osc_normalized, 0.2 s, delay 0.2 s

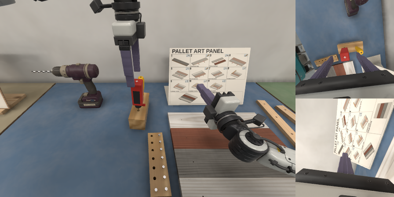R 561 -221 176, 99 10 0, 0 0 -100, 0. L 529 48 251, 0 -3 -100, 99 -12 1, 96. Base. Head 0 40. Camera 155 0 456, 77 0 -64, 0 -100 0

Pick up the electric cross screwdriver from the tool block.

[0.000, 0.000, 0.000, 0.000, 0.000, 0.000, 1.00, 0.004, -0.002, -0.231, 0.000, 0.000, 0.000, -0.03, 0.000, 0.000, 0.000, 0.000, 0.000]
